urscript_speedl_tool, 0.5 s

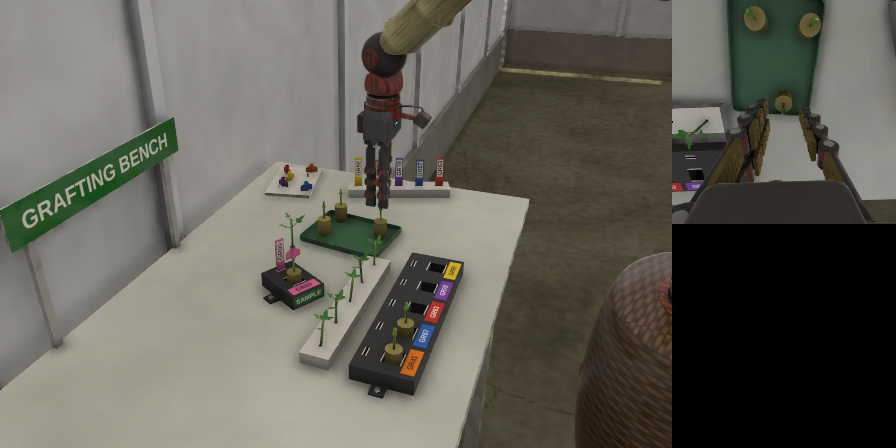R 84 563 1167, 0 100 -1, 37 1 93, 37. Base. Camera 669, -1 48 88, 100 1 0

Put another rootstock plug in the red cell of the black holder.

speedl(in_tool([0.001, -0.001, 0.007, 0.00, 0.00, 0.00]), a=5)
rq_move(183)
set_base([0.000, 0.000, 0.000])
